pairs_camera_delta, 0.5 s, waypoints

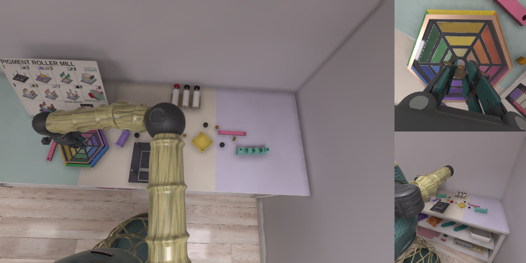R -561 52 949, -5 35 93, -21 -92 34, 21. Base. Camera 1000, 5 -35 -93

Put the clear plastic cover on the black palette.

position x=+0 y=+6 z=+15 rotation rx=+0.0 ry=+0.2 rz=+0.5 grip=-10 | base forward=+0 left=+0 turn_left=+0.0
